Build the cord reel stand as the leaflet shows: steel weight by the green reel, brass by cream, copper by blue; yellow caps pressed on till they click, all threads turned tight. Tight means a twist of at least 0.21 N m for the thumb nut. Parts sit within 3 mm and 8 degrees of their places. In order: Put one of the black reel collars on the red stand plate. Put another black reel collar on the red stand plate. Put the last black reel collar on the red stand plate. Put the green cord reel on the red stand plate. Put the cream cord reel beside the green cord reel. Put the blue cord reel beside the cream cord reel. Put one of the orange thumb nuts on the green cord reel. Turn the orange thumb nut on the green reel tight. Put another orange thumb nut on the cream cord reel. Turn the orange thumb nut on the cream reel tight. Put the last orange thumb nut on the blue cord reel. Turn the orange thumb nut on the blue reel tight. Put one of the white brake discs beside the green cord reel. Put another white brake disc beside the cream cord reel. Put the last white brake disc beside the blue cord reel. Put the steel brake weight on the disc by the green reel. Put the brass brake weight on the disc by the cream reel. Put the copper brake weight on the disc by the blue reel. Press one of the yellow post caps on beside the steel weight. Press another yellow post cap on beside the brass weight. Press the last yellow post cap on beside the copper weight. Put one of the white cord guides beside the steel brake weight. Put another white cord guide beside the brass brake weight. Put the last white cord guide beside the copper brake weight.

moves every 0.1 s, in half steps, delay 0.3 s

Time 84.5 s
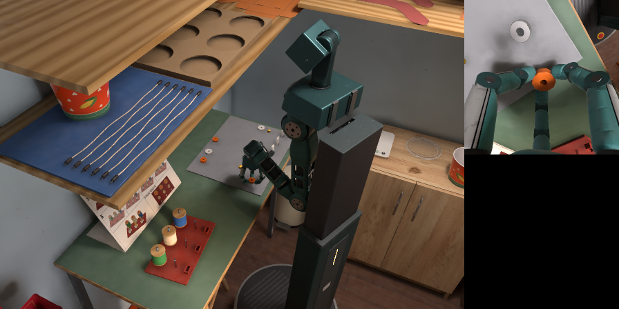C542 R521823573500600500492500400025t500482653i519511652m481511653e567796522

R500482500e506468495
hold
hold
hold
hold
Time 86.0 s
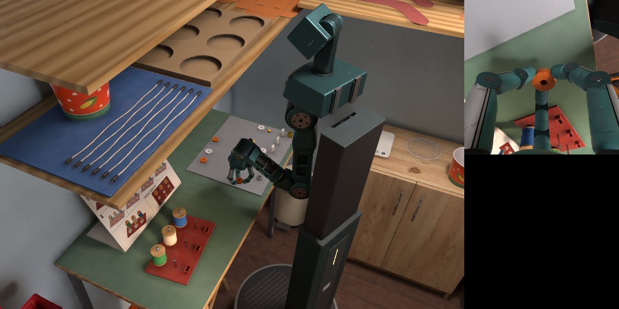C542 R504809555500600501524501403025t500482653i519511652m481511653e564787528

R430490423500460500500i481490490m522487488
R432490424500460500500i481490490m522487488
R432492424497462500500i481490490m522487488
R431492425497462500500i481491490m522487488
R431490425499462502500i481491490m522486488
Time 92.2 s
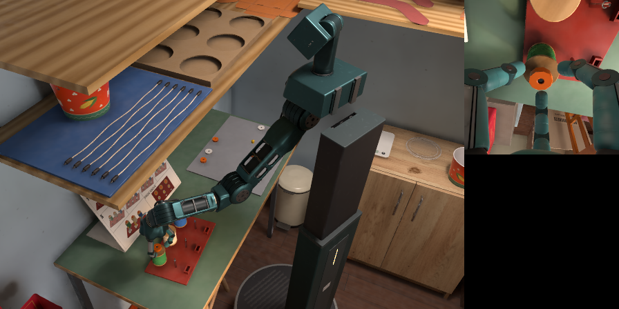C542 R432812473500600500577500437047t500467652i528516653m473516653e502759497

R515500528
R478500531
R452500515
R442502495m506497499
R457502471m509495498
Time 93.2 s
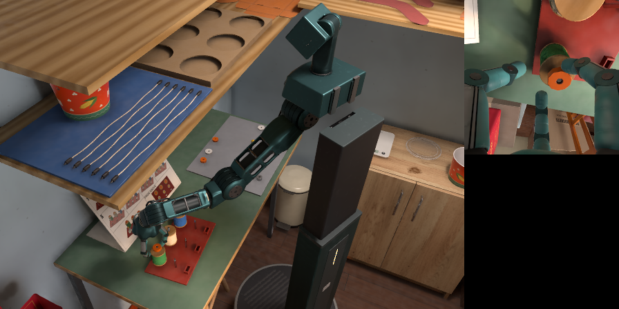C542 R426812473501600501577500437051t500468652i534520654m474515652e497752495

R535502537i499499500
R525504555t500507499
R500502554t500509499
R472498539t500504499
R450500511t500501500
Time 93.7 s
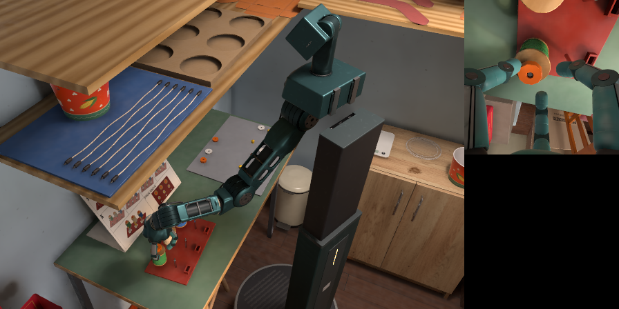C542 R435812473499600500578501437048t500464653i526515652m473515652e505761496

R439502493t500499500
R453502473m508495498
R480500456t500499500m504498499
R516496450m501499500
R539498449
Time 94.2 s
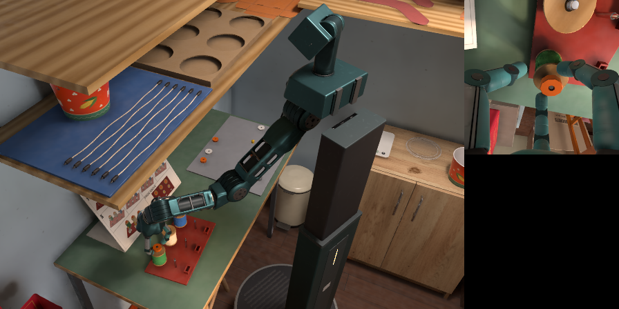C542 R427812476500600500577500437046t500470652i527515653m471517652e500758498

R549500473i491495498m499500501
R549502503
R536504536i499500500
R527506559
R501500557t500510498
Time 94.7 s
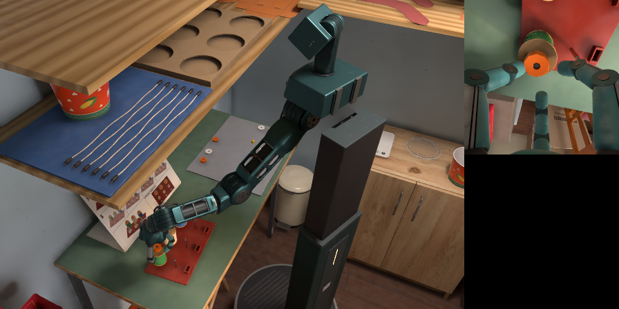C542 R433811468499600500577501437048t500465653i527515653m473516653e501756493

R472496539t500505499
R450500511t500501500
R440502491t500498500m507496498
R452502471m509495497
R480500456t500499500
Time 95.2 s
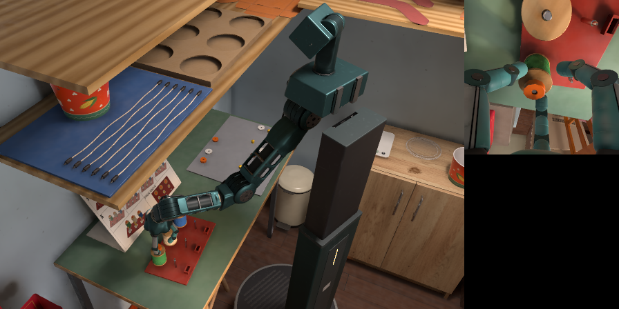C542 R434812478500600499578500437050t500471652i526515653m465520655e504763500

R515496452m501500500
R539496449i493496498
R549500473i491495498
R549504503
R535504537i499500500
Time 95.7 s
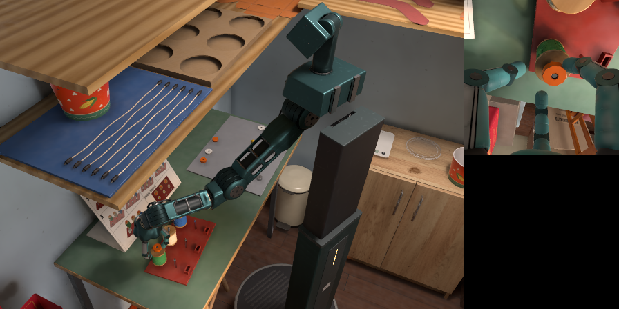C542 R428812471500600500577500437050t500469652i532519654m474515652e497752494

R527506559t500507499
R502502556t500509498i501501500
R472496539t500504499
R450498511t500501500
R439502493t500499500
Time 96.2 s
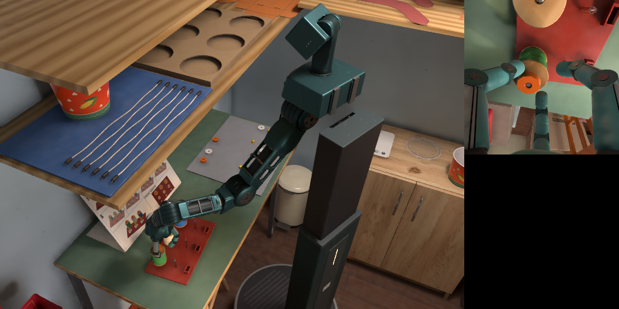C542 R436812476500600500577500437046t500468653i526515652m473515652e506763498

R453502473m509495497
R482500457t500499500m504498499
R516496450m501500500
R539496449
R547500472i491495498
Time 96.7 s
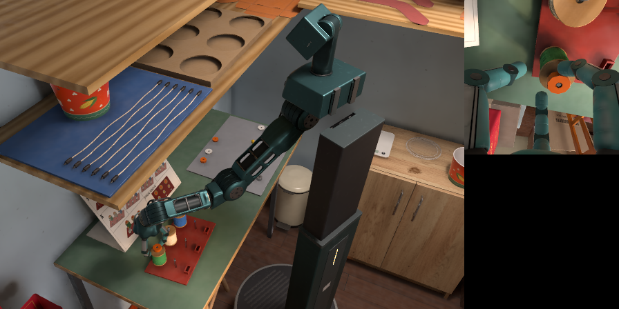C542 R425813475501600501577500437048t500469652i530518653m473515652e498755497

R549504503i495497499
R536504536i499499500
R527504559t500507499
R501500557t500510498i501501500
R472498539t500504499
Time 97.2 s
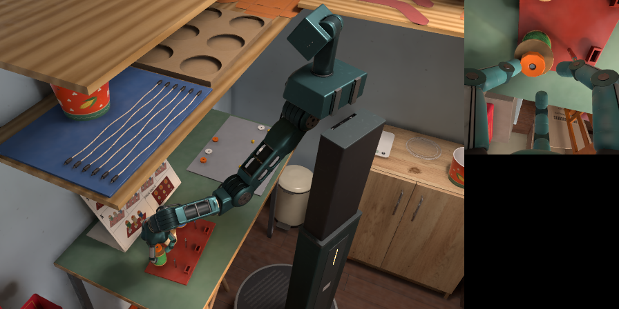C542 R434812469498600500578501437050t500461654i526515652m473515652e503759495

R450500511t500501500
R440502491t500499500
R453502473m509495498
R479500458t500499500m504498499
R515496452m501500500
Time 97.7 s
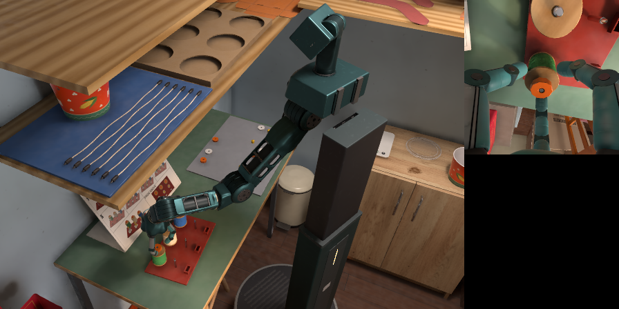C542 R430812477500600500578500437049t500470652i527515652m468518654e502761499

R539496449
R550500472i491495498
R550504502i495497499
R536504536i499499500
R527506559t500507499
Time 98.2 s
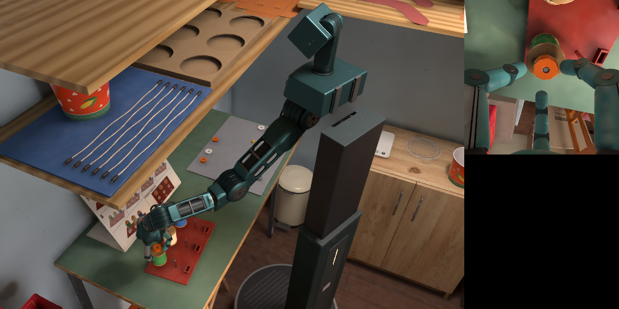C542 R431812468500600500577500437047t500469652i529517652m474515652e499753493

R501502557t500510498
R472498539t500505499
R450498511t500501500
R443502493t500498500
R476502482m508495497
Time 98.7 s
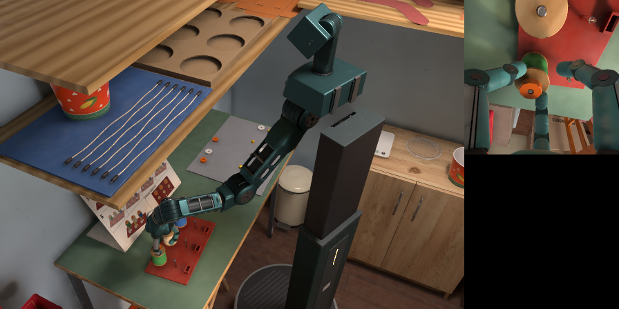C542 R435812478500600499578499437047t500470652i526515652m470518654e506764499

R518500476t500499500m504498498
R528496481m501500500
R517496490
hold
hold
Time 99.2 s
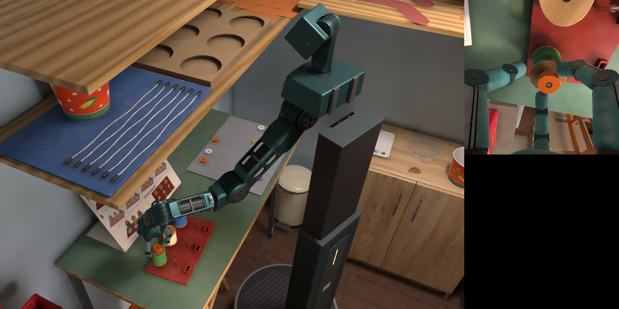C542 R430813474500600500577500437045t500469652i526515652m474515652e501758497

hold
hold
hold
R502498501
hold
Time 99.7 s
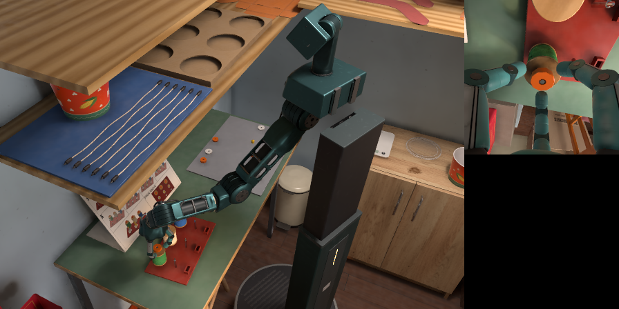C542 R431813474500600500577500437045t500469652i526515652m473515652e502759497

hold
R520500510
R538498520
R517498527
R479498529
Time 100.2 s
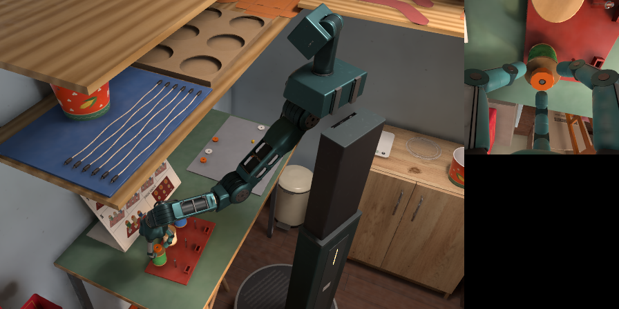C542 R431812474500600500577500437045t500469652i526515652m473515652e501758497

R452500515
R442502495
R455502473m509495497
R481500454m505497498
R513498451i501500500m501500500
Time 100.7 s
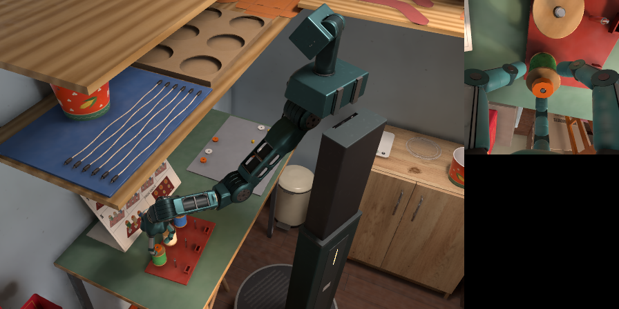C542 R430812478500600500578500437050t500469652i526515652m467519654e502761499

R539496449
R550498472i492495499
R549502503i495497499
R535504537i498499500
R525506558t500507499
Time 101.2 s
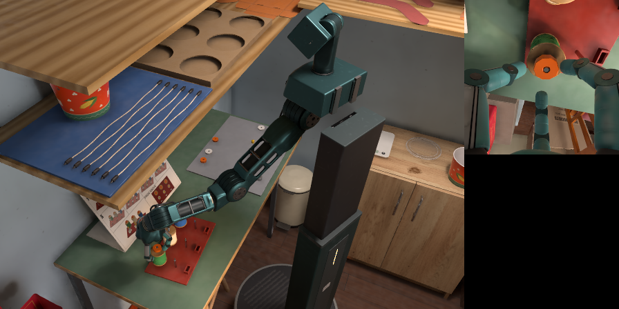C542 R431812469500600500577500437047t500469652i529517653m473515652e499753493

R500504554t500509498i501500500
R470498538t500504499
R449498513t500501500
R439502493t500498500m507496498
R454502472m509495498
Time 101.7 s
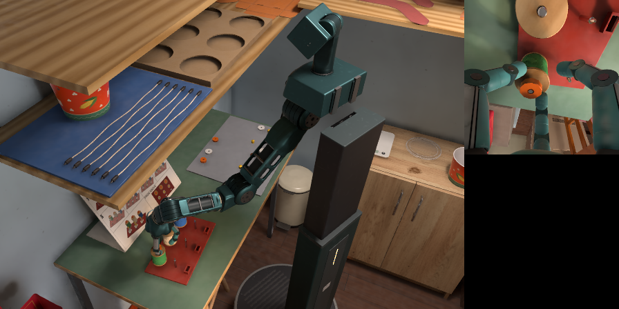C542 R435812478500600499578499437048t500470652i527515652m469518653e506764499

R482500457t500499500
R515496452m501500500
R538496451i494497499
R548498471i491495498
R549502503
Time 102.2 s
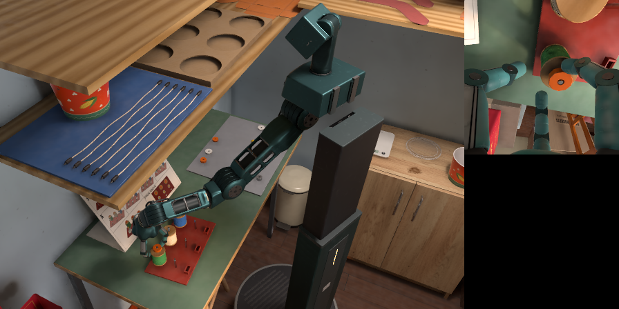C542 R425813475501600501577500437050t500469652i532519653m474515652e496752495

R535504537i499499500
R525506558
R500500554t500509498
R472496539t500504499i501501500
R451500514t500501500
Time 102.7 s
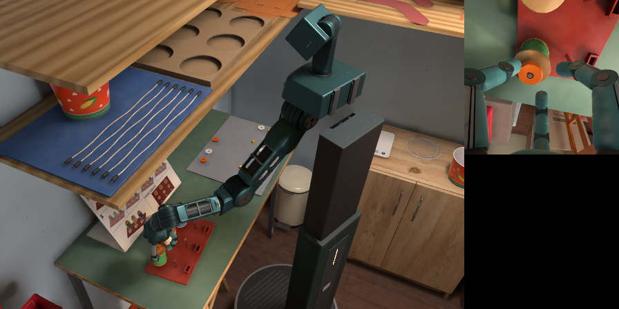C542 R435813473499600500578500437048t500464653i526515652m474515652e505761496

R439502493t500499501
R453502473m509495498
R480500456
R515496452m501499500
R539496449i494497499
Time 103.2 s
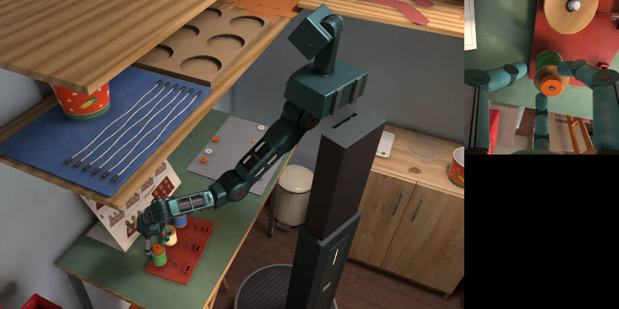C542 R427813476500600500577500437047t500469652i527516652m471517653e500758498

R550500472i491495498m499501500
R549504503
R535504537i499499500
R524504559t500506498
R501500557t500509498
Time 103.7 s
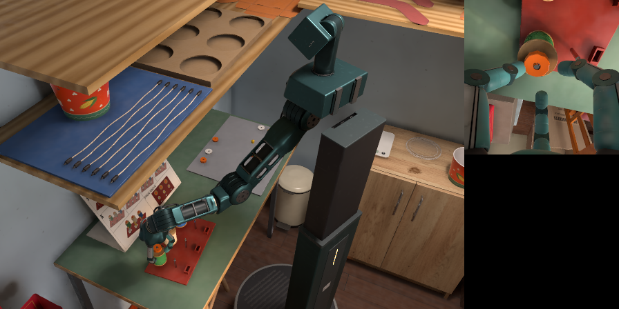C542 R433812468498600500577501437048t500465654i527516652m473515652e501756493

R474498540t500504499
R452500512t500501500
R439502493t500499500m508495498
R451504472m510494498
R480500456t500499500m505497499
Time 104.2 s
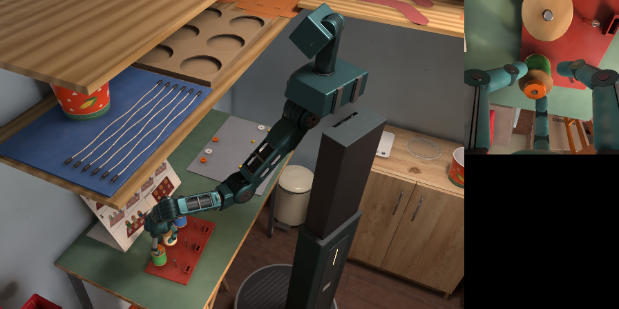C542 R435812478500600499578500437050t500470652i527515652m466520654e504763500

R518496451m501500500
R539496449
R548500471i491495498m498501500
R548502502i495497499
R535504537i499499500
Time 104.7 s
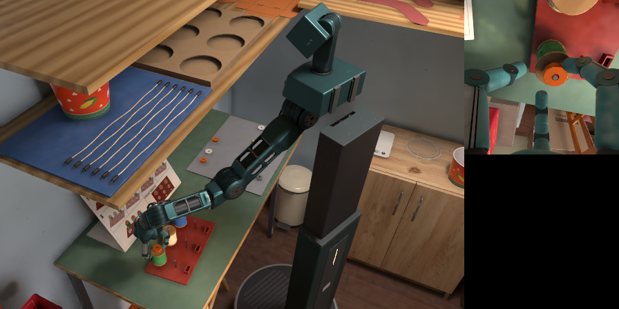C542 R428813471500600500577500437049t500469652i532519654m474515652e497752494

R526504560t500506499
R501500557t500508498i501501500
R472498539t500504499
R452500512t500501500m502499500
R441502492t500499500m508495499
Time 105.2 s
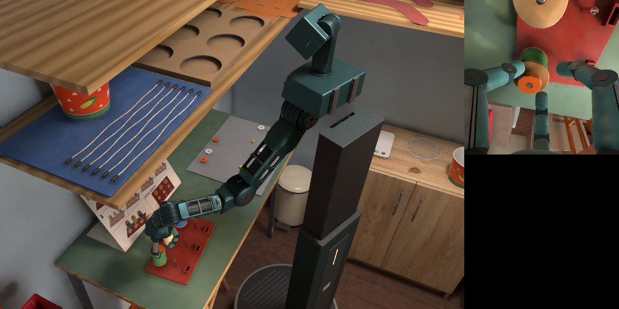C542 R436813476500600500577500437046t500468653i526515652m473516652e506763498

R453502473m510494498
R480500456t500499500m505497499
R515496452m501500500
R539496449
R549500469i491495498
